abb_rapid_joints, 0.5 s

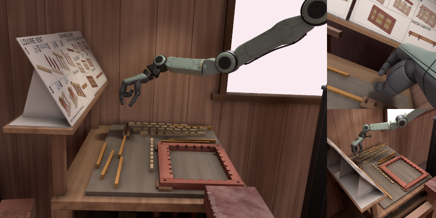R joints 32 50 40 38 -55 -34, 823 -292 207, 20 25 -95, 98 -11 18, 9, tips 20 36 149, 21 76 150, 8 52 90, -14 48 80. Torso joints 735. Base. Camera 764 1267 592, -8 -96 -26, -100 7 5
MoveAbsJ [31.6,49.9,39.7,38.1,-55.1,-33.5], vmax, fine, tool0;
g_MoveTo 8.9;
Set_thumb [19.7,36.1,148.8];
Set_index [20.7,76.1,150.5];
Set_middle [7.8,52.1,89.5];
Set_ring [-13.5,48.3,80.4];
Set_torso [735.2];
Set_base [0.0,0.0,0.0];

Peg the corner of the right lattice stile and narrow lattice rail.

MoveAbsJ [31.6,49.7,41.3,37.5,-56.1,-32.6], vmax, fine, tool0;
g_MoveTo 9.0;
Set_thumb [19.7,35.7,148.0];
Set_index [21.0,75.0,149.9];
Set_middle [7.8,52.3,89.6];
Set_ring [-13.5,48.4,80.4];
Set_torso [681.3];
Set_base [0.1,0.0,0.0];
